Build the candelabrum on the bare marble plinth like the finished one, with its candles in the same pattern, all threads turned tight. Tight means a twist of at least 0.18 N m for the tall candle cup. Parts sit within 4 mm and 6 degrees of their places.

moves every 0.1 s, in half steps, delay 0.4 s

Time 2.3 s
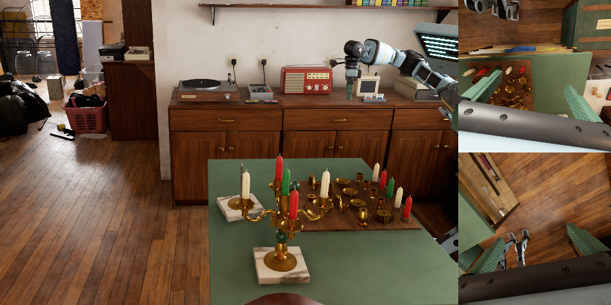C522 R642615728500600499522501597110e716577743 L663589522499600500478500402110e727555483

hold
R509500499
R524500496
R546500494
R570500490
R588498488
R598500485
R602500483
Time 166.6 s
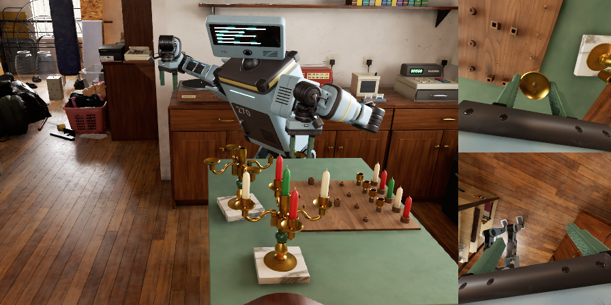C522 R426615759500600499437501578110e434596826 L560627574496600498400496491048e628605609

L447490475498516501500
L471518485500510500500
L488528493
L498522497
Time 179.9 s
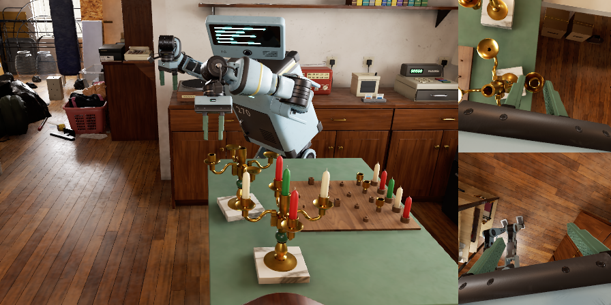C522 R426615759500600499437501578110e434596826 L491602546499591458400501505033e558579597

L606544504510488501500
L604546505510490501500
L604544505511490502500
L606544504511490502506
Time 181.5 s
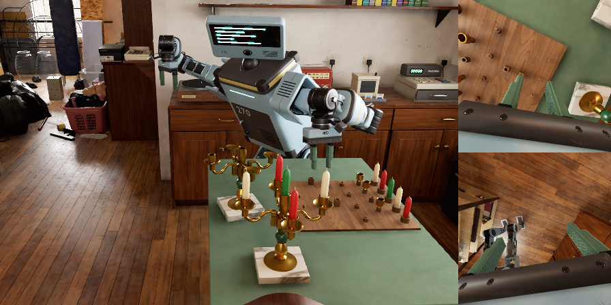C522 R426615759500600499437501578110e434596826 L579629550503599484403499475039e625606607

L605544503509488503500e529522533
L603544504508490504500e528518535
L596540504507490503500e524504530
L583538503507492503500
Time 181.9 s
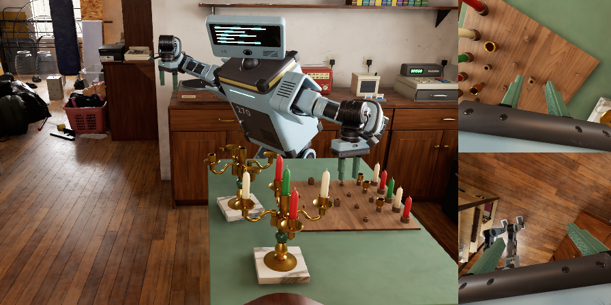C522 R426615759500600499437501578110e434596826 L601639551502600492405499467039e635614615

L554536502506494501500
L524530501
L504518499
hold
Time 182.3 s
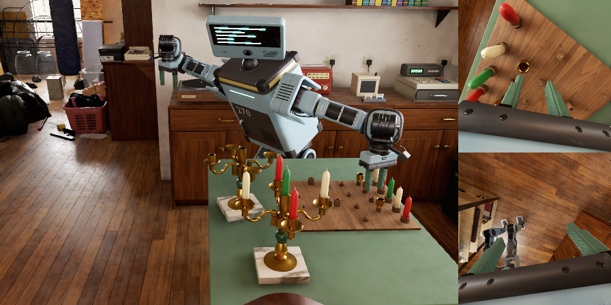C522 R426615759500600499437501578110e434596826 L623648551499600498408499460039e641617623

hold
hold
L497516499
L496532498
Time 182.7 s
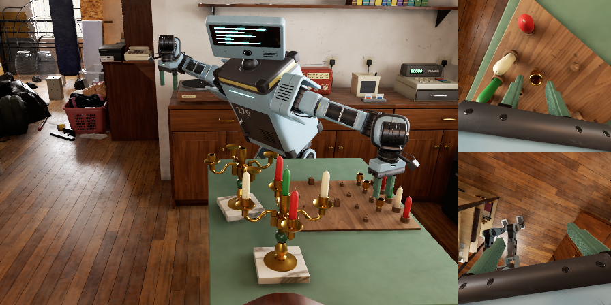C522 R426615759500600499437501578110e434596826 L628653552499600500409499458039e642618625

L499534498498500501500
L500526500
L501514502
hold
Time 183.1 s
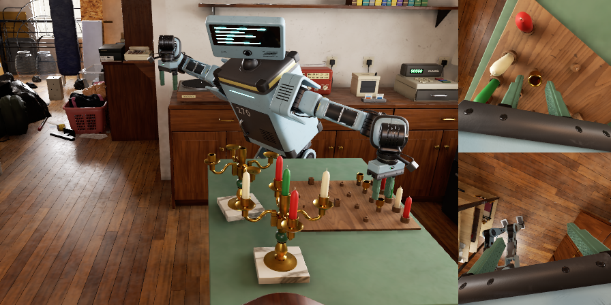C522 R426615759500600499437501578110e434596826 L627656551499600500409499458039e642618625

L500500500
L500500500500500500461
hold
hold
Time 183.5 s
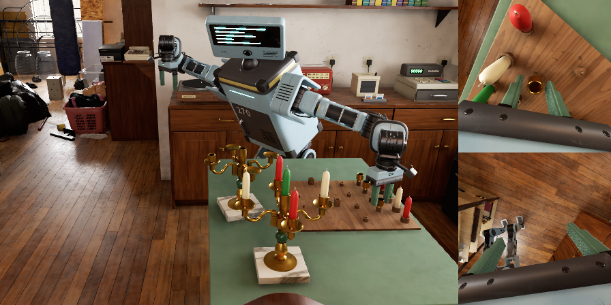C522 R426615759500600499437501578110e434596826 L627660551498600499409498458039e643620626

hold
hold
hold
L499480498
L499460498
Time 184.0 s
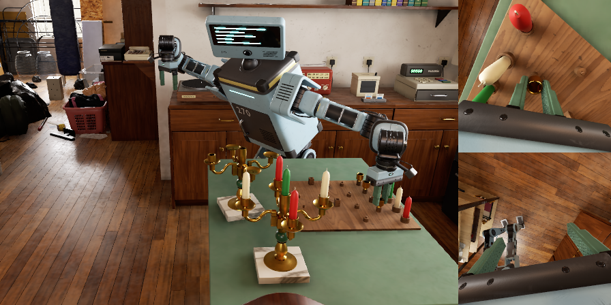C522 R426615759500600499437501578110e434596826 L627660551498600499409498458025e643620626

L498444501
L497434502e497478492
L487428502499502498500e499462491
L474428505499506498500e497462488
L449432510497510499500e494474487
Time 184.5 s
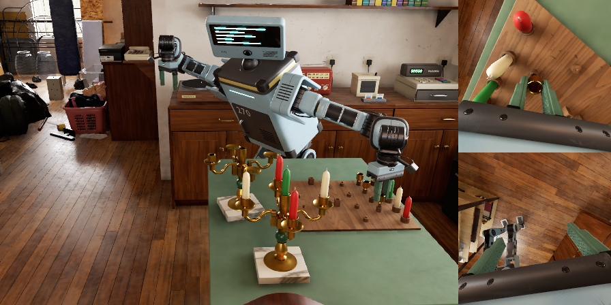C522 R426615759500600499437501578110e434596826 L627655551498600499409498458025e642619626

L428442514494512502500
L408454517491516504500
L398462519489520505500
L395466522490520507500
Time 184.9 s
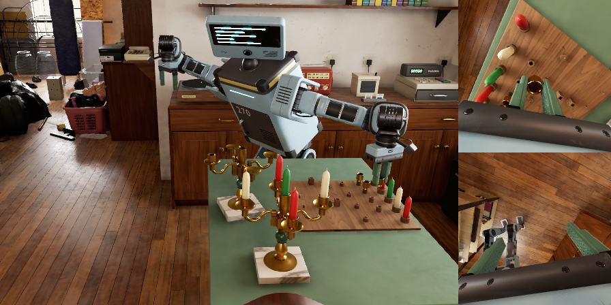C522 R426615759500600499437501578110e434596826 L623639552499600498408498461025e642613624

L395466522491518508500
L393466523494520509500
L393466523496520508500
L394468524497520507500
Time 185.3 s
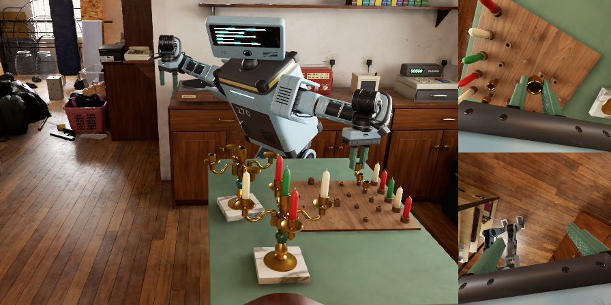C522 R426615759500600499437501578110e434596826 L603629556496599491404494473025e640611621

L394468524499520506500
L394466524501520504500
L397466525501518502500
L397466525502518499500
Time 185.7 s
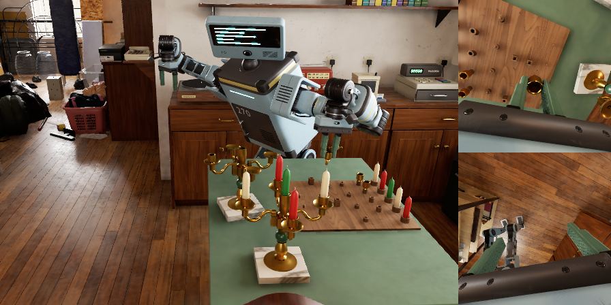C522 R426615759500600499437501578110e434596826 L580622561489599487401488488025e634609615

L397466525502518496500
L397466525503520493500
L398466524502520492500
L398468527503520491500e410440476
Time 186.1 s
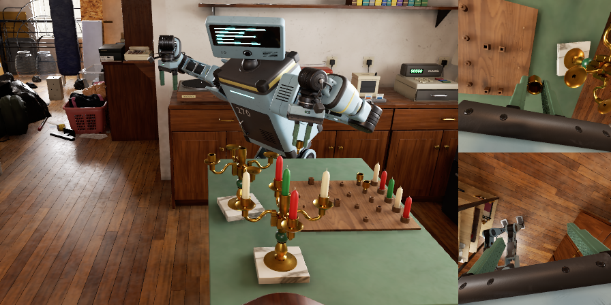C522 R426615759500600499437501578110e434596826 L560615566486598488401486501025e624603606

L399468526503518491500e410428487
L401466524502518489500e411422499
L403472523502518489500e409426507
L415492520500516493500e424440512
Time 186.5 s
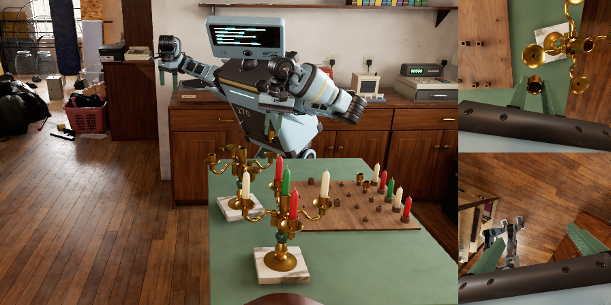C522 R426615759500600499437501578110e434596826 L534607572490599493402491517025e606593597

L436518516499512496500e445468508
L462532508501508497500e472494502
L483540504
L496540501
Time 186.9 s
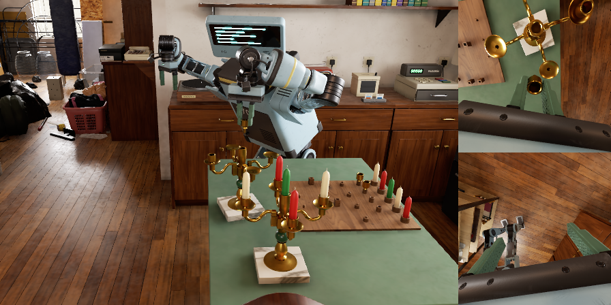C522 R426615759500600499437501578110e434596826 L513601578498600496405499530025e586577596

L500532500
L500528500
L500524500
L500514500
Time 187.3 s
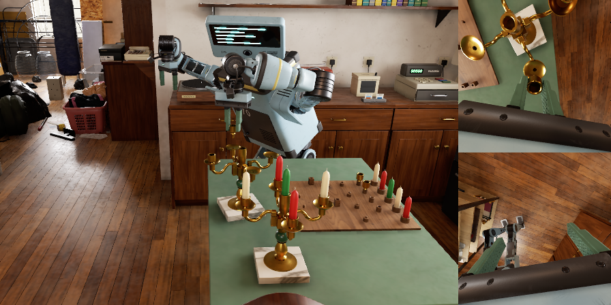C522 R426615759500600499437501578110e434596826 L505608579500600496406501535025e578574597

hold
hold
L502502499
L502506499
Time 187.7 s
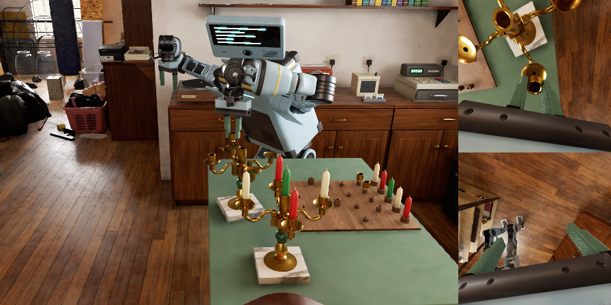C522 R426615759500600499437501578110e434596826 L505614579499600496406501535025e579576596

L502508499
L500510500
L500510500
L500510500
L500512500
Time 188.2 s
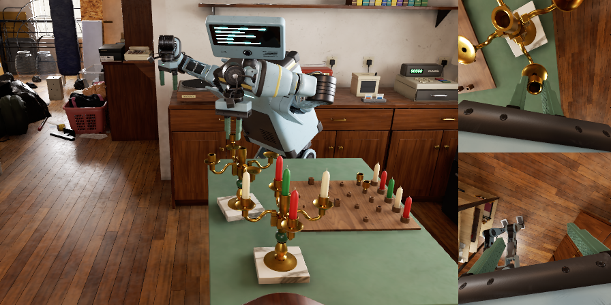C522 R426615759500600499437501578110e434596826 L505615579499600496406501535025e580576596

L500516500
L501514497
L501510497
L500506500
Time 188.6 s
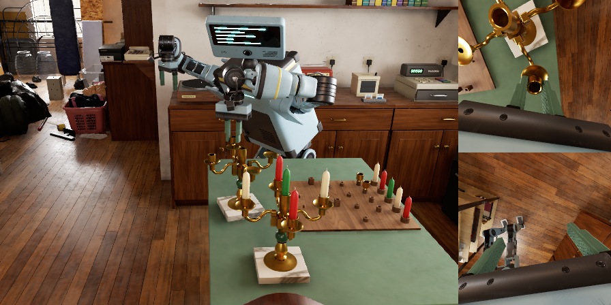C522 R426615759500600499437501578110e434596826 L505617579499600496406501535025e580577595

hold
hold
hold
L500500500500500500515
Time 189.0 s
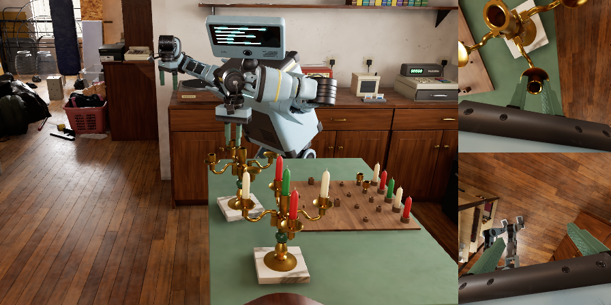C522 R426615759500600499437501578110e434596826 L505620579499600496406501535025e581578595

hold
hold
hold
hold
hold
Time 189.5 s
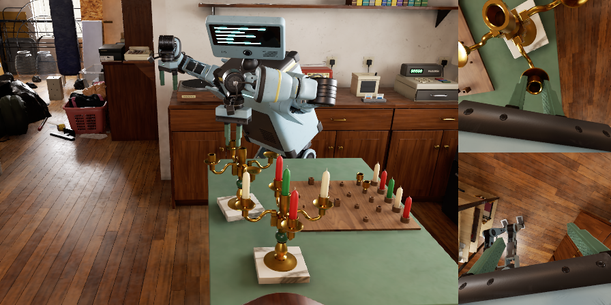C522 R426615759500600499437501578110e434596826 L505620579499600496406501535034e581578595

L507496517
L514492536
L530490552501498502500
L546492556503494505500
L573504538506486508500e582534504
L594518515510478508500e598554507
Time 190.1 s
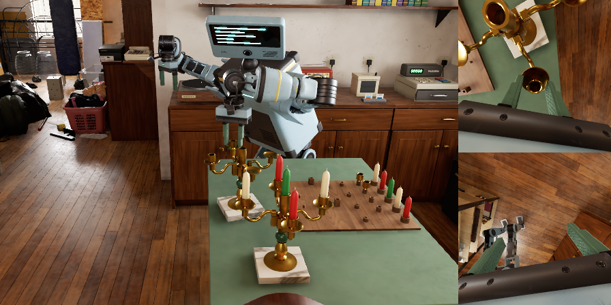C522 R426615759500600499437501578110e434596826 L506620580500600496406501535040e581578595

L603528499513474508500e606566516
L605530496511472509500
L604528494511474509500
L604528494513474508500
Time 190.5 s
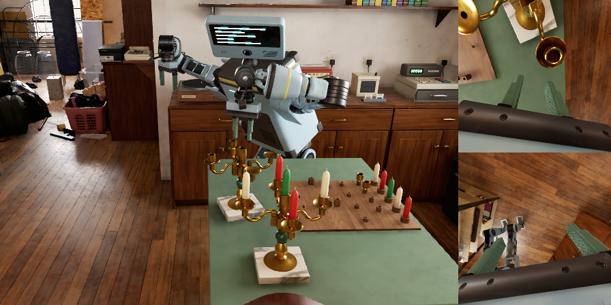C522 R426615759500600499437501578110e434596826 L516619590496600497405497530040e594581596

L604528494514474507500
L603528492513474506500
L604528491512474504500e562572557
L605528493513474501500e553562558
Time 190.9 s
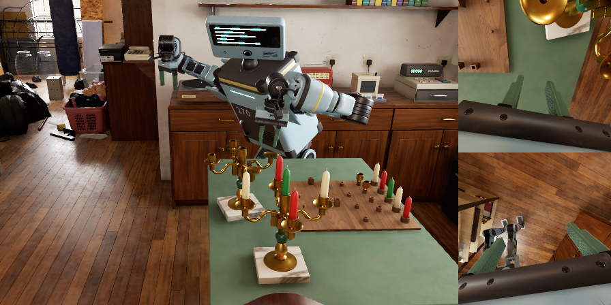C522 R426615759500600499437501578110e434596826 L539625590488599504401488510040e616597602

L605530493513474498500e550546561
L605530493513474498500e549524563
L607528492515474497500e550502565
L607528492514474496500e545486561
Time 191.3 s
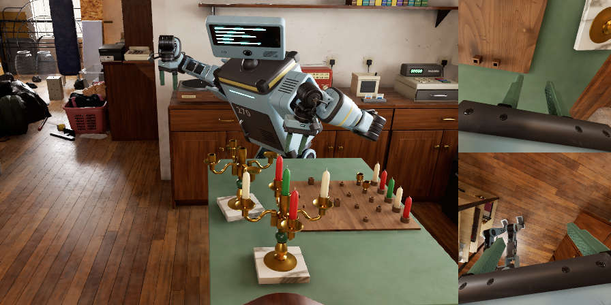C522 R426615759500600499437501578110e434596826 L561631588481598511402482489040e632615613

L605528493514474493500e541472559
L605526493514474493500e537462557
L605528493516474495500e528472546
L605528493517472496500e518492534
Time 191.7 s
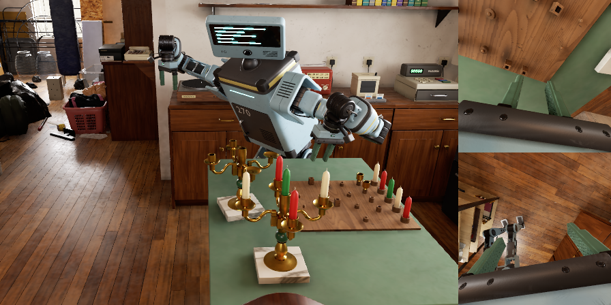C522 R426615759500600499437501578110e434596826 L582637587479596516406484470040e643621627

L597526494516474499500e510500522
L582526494514478500500e508488516
L551528497510486501500e508480509
L522528500e503486505
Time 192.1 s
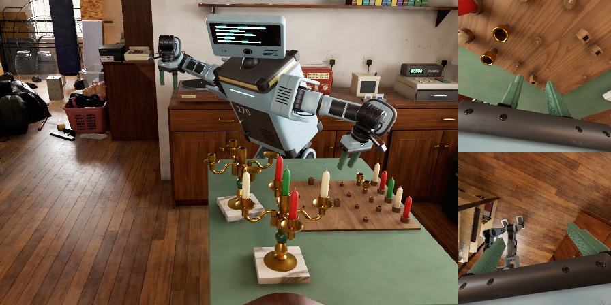C522 R426615759500600499437501578110e434596827 L608644585478595524414493449040e651615639

L504518499
hold
hold
L500500500
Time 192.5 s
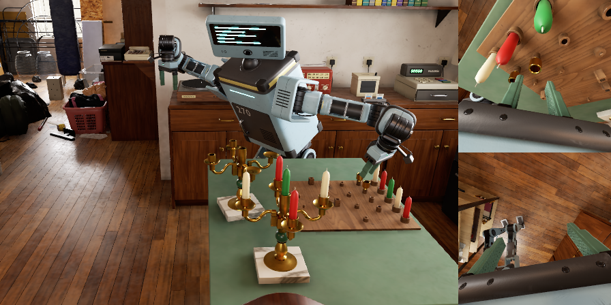C522 R426615759500600499437501578110e434596826 L625650584473591530424499435040e653613643

L500502500
L498510501
L497520502
L498530501
L498534501
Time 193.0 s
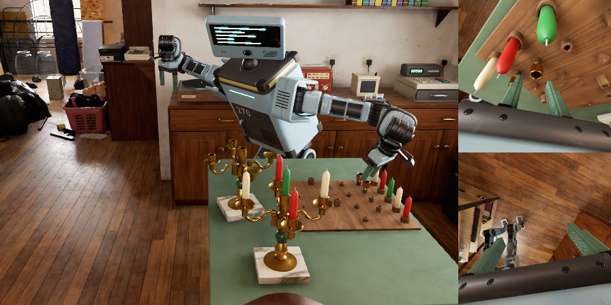C522 R426615759500600499437501578110e434596826 L626652584473591530424499435040e653612643

L498526501
L500516500
hold
L500502500
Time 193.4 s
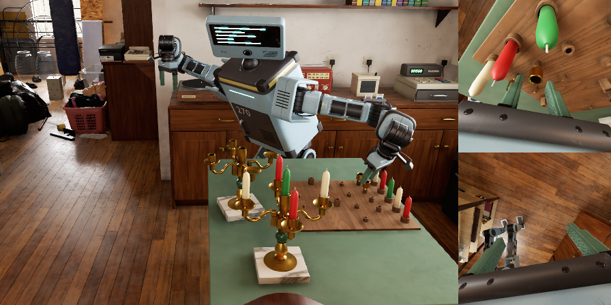C522 R426615759500600499437501578110e434596826 L625656584473592530424499435040e653613644

L500500500500498500460
hold
hold
hold
